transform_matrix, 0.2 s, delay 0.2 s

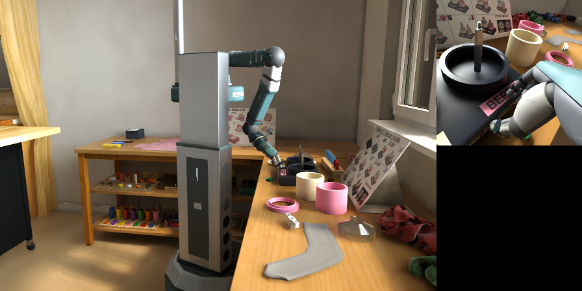R 13 -357 812, 33 -31 -89, -69 -73 0, 30, tips 15 15 124, 15 78 125, 6 43 74. Base. Camera -1465 -986 1224, 82 54 -19, 55 -84 -1
matrix: 0.648 -0.688 0.326 0.013 -0.616 -0.726 -0.307 -0.357 0.447 -0.001 -0.894 0.812; gripper: 0.030; thumb: 0.015 0.015 0.124; index: 0.015 0.078 0.125; middle: 0.006 0.043 0.074
base: 0.000 0.000 0.000

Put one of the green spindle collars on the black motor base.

matrix: 0.596 -0.743 0.306 -0.011 -0.660 -0.669 -0.341 -0.346 0.458 0.002 -0.889 0.789; gripper: 0.031; index: 0.015 0.080 0.126
base: 0.000 0.000 0.001
